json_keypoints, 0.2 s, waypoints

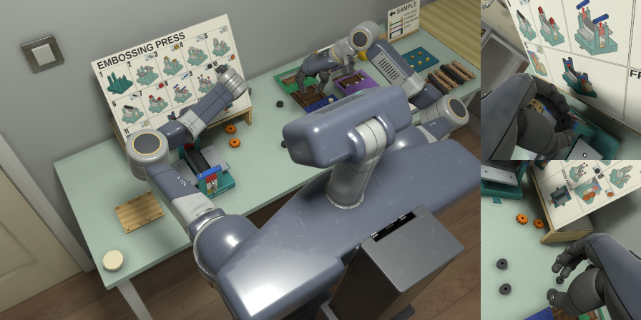R 483 -313 201, 0 0 -100, 70 71 0, 22, tips 15 28 124, 24 65 125, 6 66 125, -10 40 66, -22 40 59. L 561 52 143, 0 0 -100, -50 -86 0, 23, tips 15 -28 125, 24 -66 125, 6 -66 125, -10 -40 66, -21 -40 59. Base. Camera -208 359 1124, 50 -31 -81, -52 -85 0
{"right": {"points": [483.2, -312.9, 320.5, 468.3, -327.9, 200.5, 497.9, -297.8, 200.5], "thumb": [15.1, 28.3, 124.4], "index": [23.8, 65.3, 125.2], "middle": [6.2, 65.8, 125.3], "ring": [-10.1, 39.7, 65.6], "little": [-21.9, 39.5, 59.5]}, "left": {"points": [560.4, 51.9, 263.4, 549.9, 33.7, 143.3, 571.4, 70.8, 143.5], "thumb": [14.6, -27.7, 124.5], "index": [23.7, -65.6, 125.3], "middle": [6.2, -65.5, 124.9], "ring": [-9.9, -40.0, 65.7], "little": [-21.0, -39.6, 59.1]}, "base": [0.0, 0.0, 0.000]}

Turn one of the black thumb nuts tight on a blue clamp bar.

{"right": {"points": [483.2, -311.5, 320.9, 468.1, -327.2, 201.0, 498.0, -297.0, 200.8], "thumb": [14.4, 28.1, 124.4], "index": [23.8, 65.0, 125.2], "ring": [-10.1, 39.8, 65.7], "little": [-21.7, 39.5, 59.5]}, "left": {"points": [561.5, 51.9, 264.1, 550.0, 39.1, 144.1, 572.6, 65.1, 144.1], "thumb": [15.3, -36.6, 122.7], "index": [23.7, -60.6, 125.3], "middle": [6.2, -61.6, 124.9], "ring": [-9.9, -39.9, 65.7], "little": [-20.7, -39.6, 59.2]}, "base": [-0.2, 0.6, 0.000]}
